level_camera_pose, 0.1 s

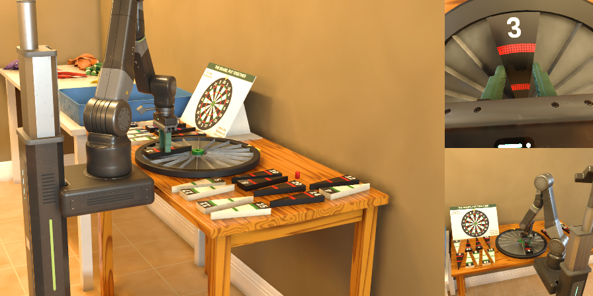R -194 638 2221, 0 100 0, -46 0 89, 40. Base. Camera 700, 1 28 96, 100 -2 0
R452660805500600500454500589040 B500500500

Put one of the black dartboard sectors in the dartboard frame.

R452660805500600500454500589030
